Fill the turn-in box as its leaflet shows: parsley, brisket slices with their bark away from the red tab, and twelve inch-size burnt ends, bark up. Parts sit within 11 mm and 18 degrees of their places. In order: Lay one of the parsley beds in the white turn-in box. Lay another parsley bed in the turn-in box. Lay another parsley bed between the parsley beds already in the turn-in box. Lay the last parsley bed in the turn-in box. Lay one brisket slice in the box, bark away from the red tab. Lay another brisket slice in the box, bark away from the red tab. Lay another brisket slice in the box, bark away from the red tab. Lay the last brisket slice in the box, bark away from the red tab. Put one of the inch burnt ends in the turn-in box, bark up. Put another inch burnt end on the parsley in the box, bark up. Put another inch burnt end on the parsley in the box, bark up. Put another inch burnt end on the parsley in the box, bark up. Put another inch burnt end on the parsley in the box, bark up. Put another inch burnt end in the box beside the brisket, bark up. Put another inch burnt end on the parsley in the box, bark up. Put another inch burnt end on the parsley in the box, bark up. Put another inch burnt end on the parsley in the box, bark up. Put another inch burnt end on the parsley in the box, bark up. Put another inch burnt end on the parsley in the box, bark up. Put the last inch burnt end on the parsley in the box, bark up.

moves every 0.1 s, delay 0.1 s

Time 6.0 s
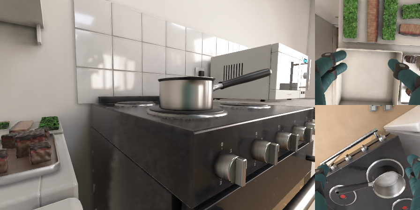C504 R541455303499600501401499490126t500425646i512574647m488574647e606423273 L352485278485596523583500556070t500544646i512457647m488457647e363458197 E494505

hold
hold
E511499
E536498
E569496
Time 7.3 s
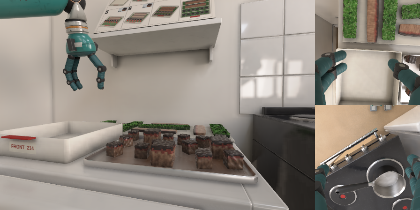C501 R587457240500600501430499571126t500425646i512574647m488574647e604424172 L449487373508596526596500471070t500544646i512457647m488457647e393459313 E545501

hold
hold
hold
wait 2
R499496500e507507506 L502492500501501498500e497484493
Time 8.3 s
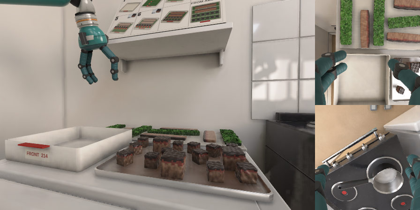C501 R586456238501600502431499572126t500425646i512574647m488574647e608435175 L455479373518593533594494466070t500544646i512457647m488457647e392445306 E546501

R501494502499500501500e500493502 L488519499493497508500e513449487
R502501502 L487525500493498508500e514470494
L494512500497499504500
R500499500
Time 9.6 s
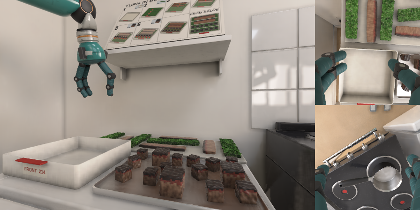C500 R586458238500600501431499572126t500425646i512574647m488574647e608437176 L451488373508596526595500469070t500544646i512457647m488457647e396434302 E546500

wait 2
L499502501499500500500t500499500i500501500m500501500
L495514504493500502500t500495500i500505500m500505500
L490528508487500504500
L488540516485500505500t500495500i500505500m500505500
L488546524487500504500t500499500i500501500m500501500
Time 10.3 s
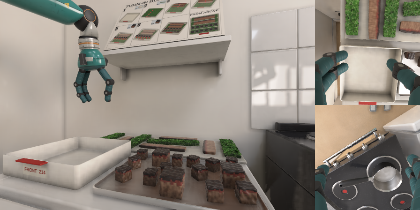C499 R586458238500600501431499572126t500425646i512574647m488574647e608437176 L448497375505599513595500469062t500540646i512461647m488461647e400439311 E546500

L491546533499501501500t500493499i500506500m500506500
L495544540510500498500t500498500i500503500m500503500
L499538547510500497500t500493499i500506499m500506499
L501533551t500501500i500499500m500499500
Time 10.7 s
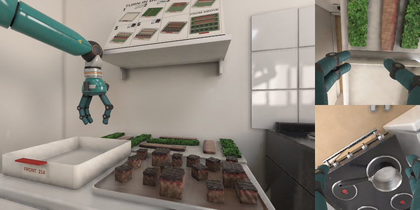C499 R586458238500600501431499572126t500425646i512574647m488574647e608437176 L445516390505599513595500469053t500535645i512465647m488465647e405447322 E546500

L503524549499500501500i500499500m500499500
L505515543495500503500
L505507532493500504500
L503503520491500504500
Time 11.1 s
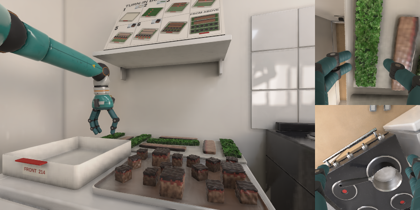C500 R586458238500600501431499572126t500425646i512574647m488574647e608436175 L446526410503600508595499469054t500536645i512465646m488465646e421465337 E546500

L502500509493500503500
L502500503497500502500
hold
hold
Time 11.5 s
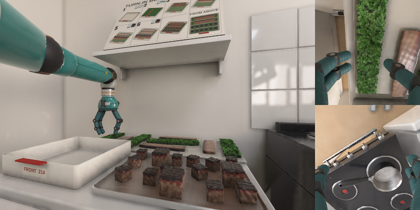C500 R586458238500600501431499572126t500425646i512574647m488574647e608436175 L447527413500600499595500469054t500536645i512465646m488465646e430470341 E546500

hold
hold
L501510499
L502519499
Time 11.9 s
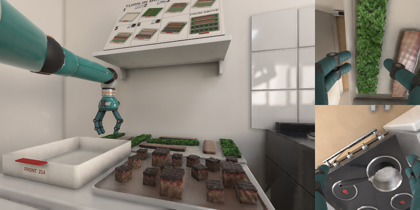C499 R586458238500600501431499572126t500425646i512574647m488574647e608437176 L447529413500600500595500469054t500536645i512465646m488465646e430470341 E546500

L502515500500501500500
L501505500
hold
hold
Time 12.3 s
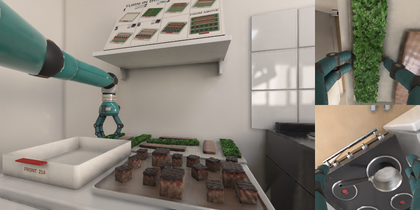C499 R586458238500600501431499572126t500425646i512574647m488574647e608437176 L447532413500600500595500468054t500536645i512465646m488465646e430472341 E546500

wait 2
Lt500495500i500505500m500505500
hold
Li500505500m500505500
Lt500499500i500501500m500501500
Lt500495499i500504499m500504499
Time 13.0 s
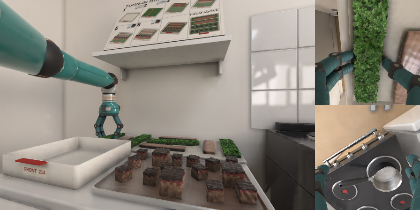C499 R586458238500600501431499572126t500425646i512574647m488574647e608437176 L448532413500600500595500468047t500533645i512469647m488469647e430472341 E546500

Lt500490498i500507499m500507499
Lt500489498i500509499m500508499
L500501500i500508498
Lt500490498i500510498m500509498
Li500509498
Lt500491498
Lt500492498m500508498
Lt500492499i500508499
L501499499500502500500t500493499
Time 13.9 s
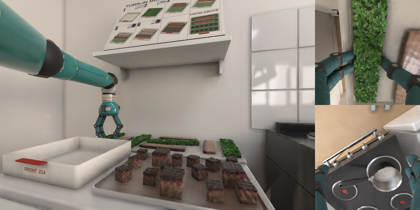C499 R586458238500600501431499572126t500425646i512574647m488574647e608437176 L447532413500600500595500468043t500530645i512470646m488470646e430472341 E546500

L501494498500505500500m500507499
L501491496500513500500
L500492492500523500500t500494499i500505499m500505499
L500495489500530500500t500495499i500504499m500504499
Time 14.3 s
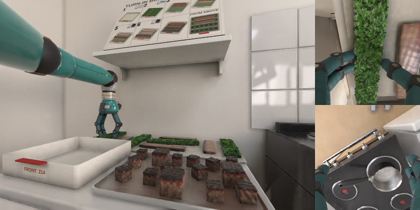C500 R586458238500600501431499572126t500425646i512574647m488574647e608436176 L447529411500600500586500450043t500531645i512471647m488471646e426469340 E546500

L500495488501535500500
L500495486501538500500t500495499
L500495486502538501500
L501494486503538501500
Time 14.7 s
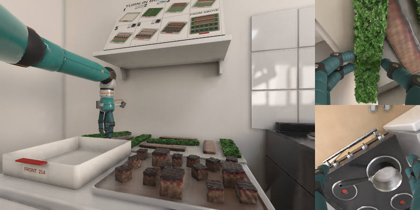C500 R586458238500600501431499572126t500425646i512574647m488574647e608437176 L448527405499600504540504408044t500531645i512470647m488471646e418464336 E546500

L501493486505538501500
L500494487506537500500
L500495487505534500500t500494499
L500494486504527500500
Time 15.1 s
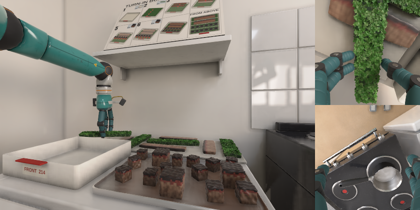C499 R586458238500600501431499572126t500425646i512574647m488574647e608437176 L448524399502599512488512401044t500531645i512470647m488471646e411456329 E546500

L500493481504520500500
L500491471500514500500
L501489458493508502500
L502491447489504503500
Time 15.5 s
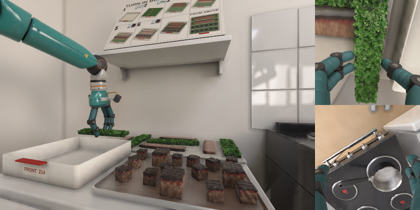C499 R586458238500600501431499572126t500425646i512574647m488574647e608437176 L448521387503599510470510405044t500531645i512470647m488471646e406446321 E546500

L502495440490501503500e488480478
L502498444494500502500
L501499456
L500501472
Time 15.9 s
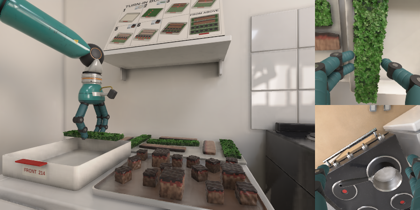C499 R586459238500600501431499572126t500425646i512574647m488574647e608437175 L448520362500600501468501405044t500531645i512470647m488471646e401437311 E546500

L501500488
hold
hold
L500500500499500500500
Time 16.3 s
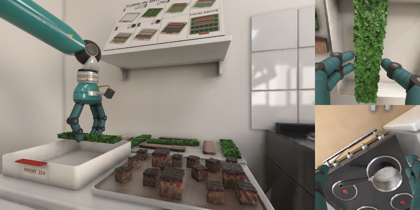C500 R586459238500600501431499572126t500425646i512574647m488574647e608437175 L449520360500600500469500405044t500531645i512470647m488471646e401436310 E546500

L500500500
hold
L499504501
L498512501
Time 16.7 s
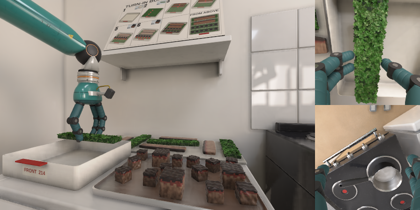C500 R586459238500600501431499572126t500425646i512574647m488574647e608437175 L449521360500600500469500405044t500531645i512470647m488471646e401436310 E546500

L498519500
L499521500
L500521500
L500520500
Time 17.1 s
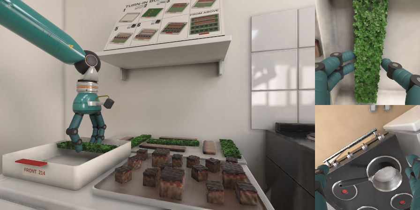C500 R586459238500600501431499572126t500425646i512574647m488574647e608437175 L448531361500600500469499405044t500531645i512470647m488471646e402438313 E546500

L500515500t500497500i500502500m500502500
L500507500t500499500i500501500m500501500
Lt500501500i500498500m500498500
Lt500503500i500497500m500497500
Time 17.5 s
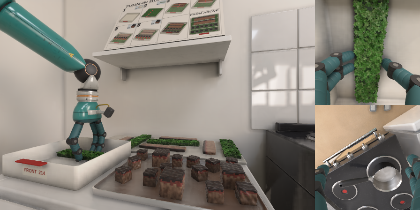C499 R586459238500600501431499572126t500425646i512574647m488574647e608437175 L448533361500600500469500405046t500532646i512470647m488470646e402440314 E546500

Li500496500m500496500
Lm500497500
Lm500497500
Li500497500
Li500497500m500498500
hold
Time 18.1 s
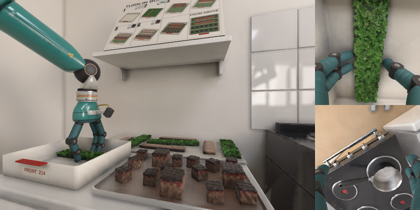C499 R586459238500600501431499572126t500425646i512574647m488574647e608437175 L448533361500600500469500405051t500535646i512467646m488467646e402439314 E546500

L500496500i500497500
L500488499i500498501
L499485495i500499500
L497490488i500501500
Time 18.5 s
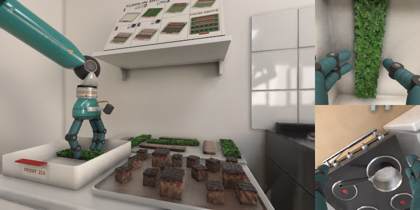C500 R586459238500600501431499572126t500425646i512574647m488574647e608437175 L448529360500600500469500405053t500535646i512464647m488466646e402438312 E546500

L493496477
L488499466
L488500464
L491501471
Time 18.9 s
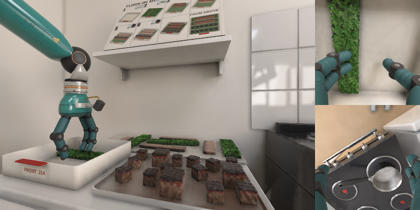C499 R586459238500600501431499572126t500425646i512574647m488574647e608437175 L444528347500600500469500405052t500535646i512465646m488466646e400430302 E546500

L494506482
L497513491
L500513501
L503506511
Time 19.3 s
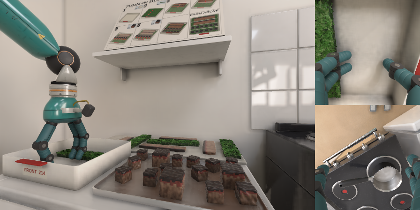C500 R586459238500600501431499572126t500425646i512574647m488574647e608437175 L442533343500600500469500405052t500535646i512465646m488466646e400429301 E546500

L505501516
L506500518
L506500518
L506500517
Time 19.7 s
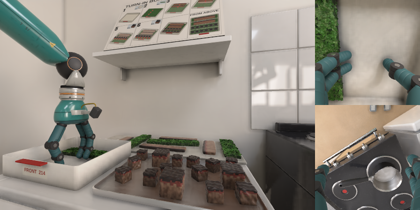C500 R586459238500600501431499572126t500425646i512574647m488574647e608437175 L445533350500600500469499405052t500535646i512466646m488466646e401433307 E546500

L504500513
L502500506
hold
hold
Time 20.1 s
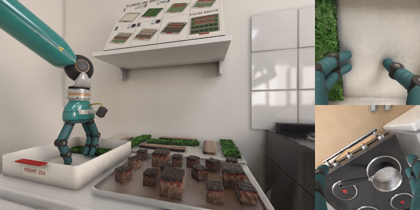C500 R586459238500600501431499572126t500425646i512574647m488574647e608437175 L446533353500600500469499405052t500535646i512466646m488466646e401435309 E546500

L500486500e496498492
L500473500e494495487
L503472499
L508478498500499500500t500502499i500499500m500499500
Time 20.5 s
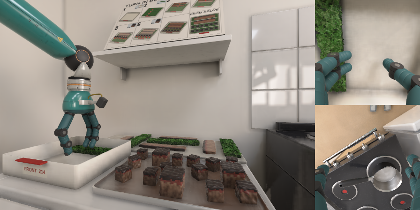C499 R586458238500600501431499572126t500425646i512574647m488574647e608436176 L446524353500600500469500405052t500535646i512466646m488466646e400433305 E546500

L518488497500497500500
L529496496500495500500t500501500
L541500499500493500500
L549500505500493500500
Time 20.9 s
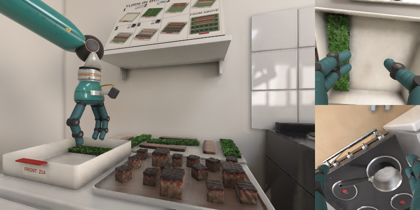C499 R586458238500600501431499572126t500425646i512574647m488574647e608437176 L458520352500600500476500403054t500536645i512465646m488465646e402436311 E546500

L554500516500495500500
L556502525500497499500
L554505534500498499500
L552507540e548557542
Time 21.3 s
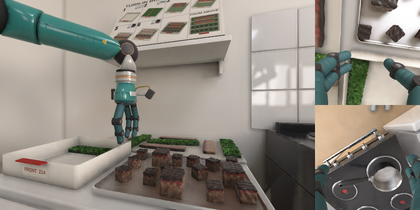C500 R586458238500600501431499572126t500425646i512574647m488574647e608437176 L485521364500600499481499402054t500536646i512465646m488465646e414459332 E546500

L550510544
L548512547
L543510547
L539505547
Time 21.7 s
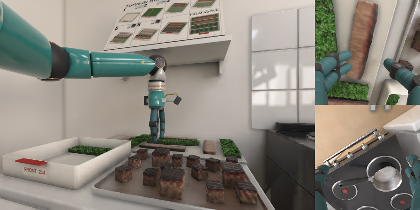C500 R586458238500600501431499572126t500425646i512574647m488574647e608437175 L503525382500600498482499402054t500536646i512465646m488465646e440476343 E546500

L531502540
L524501531
L513500519
hold
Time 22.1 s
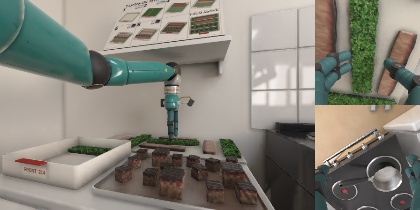C500 R586459238500600501431499572126t500425646i512574647m488574647e608437175 L514526395501600498482498402054t500536646i512465646m488465646e460478344 E546500

R499500500
L499500501
hold
hold
L498506501501500501500
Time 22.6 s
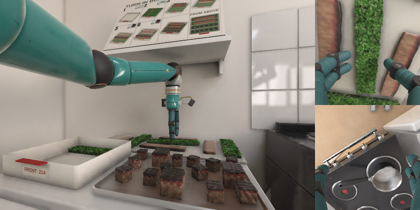C500 R586459238500600501431499572126t500425646i512574647m488574647e608437175 L514526395501600500481500402054t500536646i512465646m488465646e460478344 E546500

L497511501
L498514500500500500500
L499513500
L500509500
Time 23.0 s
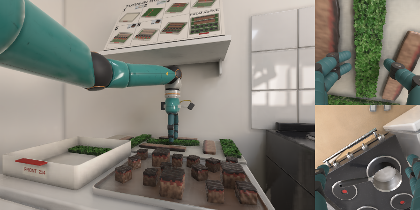C500 R586459238500600501431499572126t500425646i512574647m488574647e608437176 L513531395500600500481500402054t500536646i512465646m488465646e459480344 E546500

hold
hold
Lt500496500i500504500m500504500
Lt500495500i500505500
Lt500495500m500505500
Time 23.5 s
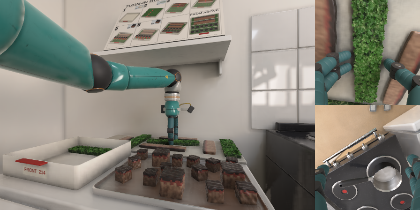C499 R586459238500600501431499572126t500425646i512574647m488574647e608437176 L513532395500600500481500402050t500534646i512467646m488467646e459480344 E546500

Lt500498499i500501500m500501500
Lt500493499i500504500m500504500
Lt500490498i500507499m500507499
Lt500489498i500508499m500508499
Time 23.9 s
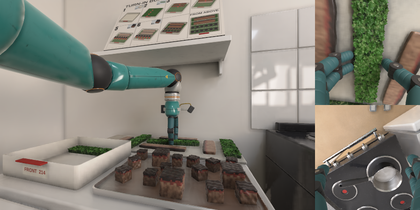C499 R586459238500600501431499572126t500425646i512574647m488574647e608437176 L513532395500600500481500402045t500531645i512469646m488469646e459480344 E546500

Lt500489497i500510498m500509498
hold
Lt500491498i500509498
Lt500492499i500508499m500508499
L499499500i500507499m500507499
L496493498t500493499
L492486494500501500500i500506499m500506499
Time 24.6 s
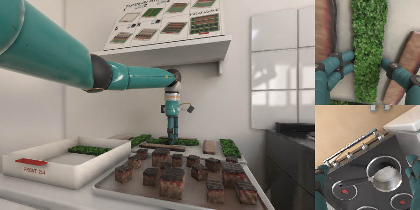C500 R586459238500600501431499572126t500425646i512574647m488574647e608437175 L512530395500600500481500402043t500530646i512470646m488471646e458480344 E546500

L484487487500502500500t500496499i500503500m500503500
L475493481501502500500
L466493475504503498500
L461489470507504497500i500504499m500504499
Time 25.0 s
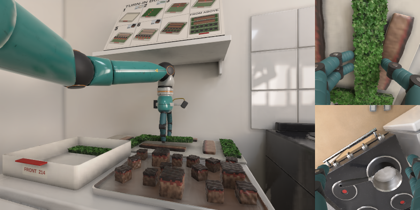C500 R586459238500600501431499572126t500425646i512574647m488574647e608437175 L502526387501600504478504403044t500531646i512470647m488470647e440476343 E546500

L457486465505505498500
L453484462500505500500
L450486461496505501500t500494499i500504499m500504499
L448491461493504502500i500505499m500505499
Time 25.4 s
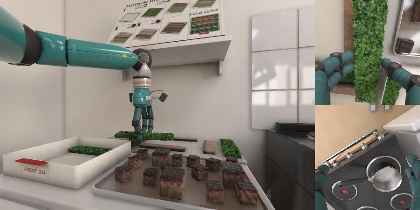C500 R586459238500600501431499572126t500425646i512574647m488574647e608437175 L479520369501600506470506405044t500531646i512470647m488470646e415460333 E546500

L447496460493502502500t500493499
L446499459495501501500e475442450
L446499459e479448444
L446498459e482457441
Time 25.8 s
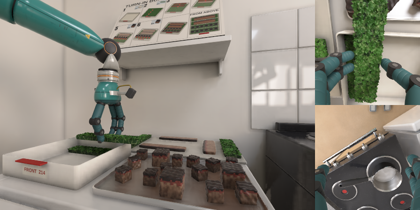C500 R586459238500600501431499572126t500425646i512574647m488574647e608437176 L458520353500600501468501405044t500531646i512470647m488470646e403435311 E546500

L453499464t500495499i500504499m500504499e484472448
L465499473e483491462
L478500484e485501477
L490500493e493503491
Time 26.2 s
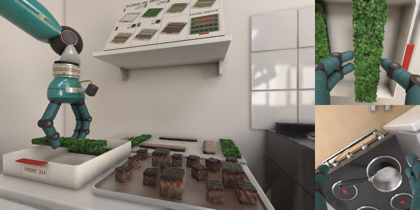C499 R586459238500600501431499572126t500425646i512574647m488574647e608437176 L442520341501600501468501405044t500531646i512470646m488470646e396428293 E546500

L498500499
hold
hold
L501508500
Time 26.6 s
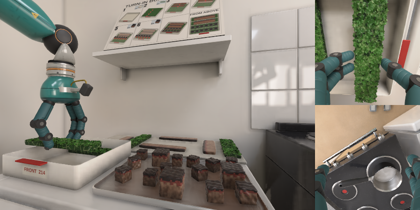C500 R586459238500600501431499572126t500425646i512574647m488574647e608437175 L442520340500600500468500405044t500531646i512470646m488470646e395428292 E546500

L502517500
L501521501
L501521500
L500521500
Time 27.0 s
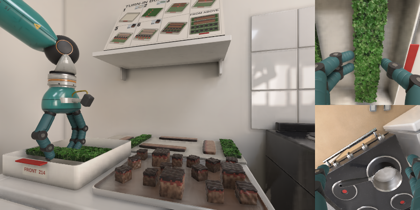C500 R586459238500600501431499572126t500425646i512574647m488574647e608437175 L442529341500600500468500405044t500531646i512470646m488470646e396430297 E546500

L500519500t500496499i500503499m500503499
L500511500t500499500i500501500m500501500
Lt500501500i500499500m500499500
Lt500502500i500498500m500498500
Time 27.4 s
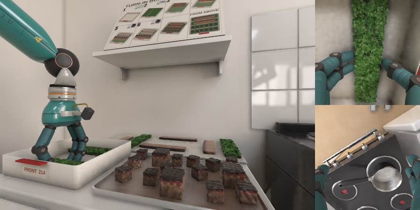C500 R586459238500600501431499572126t500425646i512574647m488574647e608437175 L442533341500600500468500405046t500532646i512469646m488469646e397431300 E546500

Lt500503500i500497500m500497500
Li500497500m500497500
Lt500502500i500498500m500498500
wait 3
L500498500
